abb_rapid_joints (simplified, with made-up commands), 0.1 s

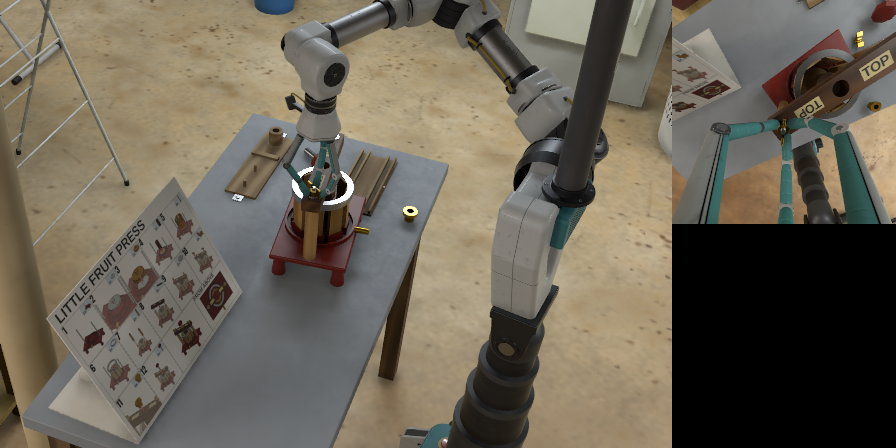R joints 120 23 -106 96 -66 83 24, 471 11 241, 0 0 -100, -72 -69 0, 14, tips 0 -15 198, 12 4 198, -9 10 198. Torso joints 336. Base. Camera -194 1241 1378, 33 -67 -66, -87 -50 7
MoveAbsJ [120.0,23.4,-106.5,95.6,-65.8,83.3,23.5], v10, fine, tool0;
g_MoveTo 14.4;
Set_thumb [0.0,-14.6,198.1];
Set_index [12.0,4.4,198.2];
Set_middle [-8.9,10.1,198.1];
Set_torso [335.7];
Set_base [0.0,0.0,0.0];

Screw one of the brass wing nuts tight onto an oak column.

MoveAbsJ [123.5,22.4,-111.0,95.9,-62.7,79.9,53.4], v200, fine, tool0;
g_MoveTo 0.0;
Set_thumb [0.0,-12.0,197.6];
Set_index [4.9,2.8,196.2];
Set_middle [-6.4,1.7,196.1];
Set_base [0.0,-0.1,0.0];
